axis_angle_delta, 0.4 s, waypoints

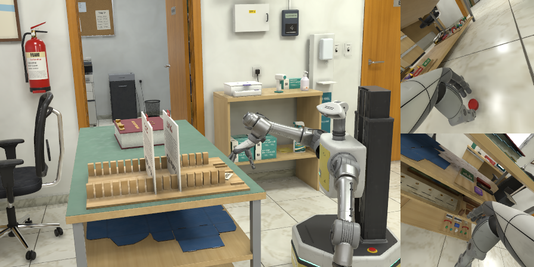R 556 76 664, 0 0 -100, 100 0 0, 104, tips 9 -10 133, 25 112 135, 7 113 135, -11 113 131. L 357 620 31, 0 -1 -100, -83 56 0, 37, tips 14 -24 134, 26 -78 135, 7 -78 135, -11 -43 72. Base. Camera 653 2168 1333, 5 -97 -23, -100 -4 -3

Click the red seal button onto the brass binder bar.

right position: 0.0 0.0 0.0; rotation: 1.00 0.09 0.03 0.1
left position: -0.1 0.1 -1.9; rotation: 0.94 -0.20 0.26 0.3; gripper: 3.7; thumb: 0.0 0.0 0.0; index: 0.0 0.0 0.0; middle: 0.0 0.0 0.0; ring: 0.0 0.0 0.0
base: 0.0 0.0 0.0
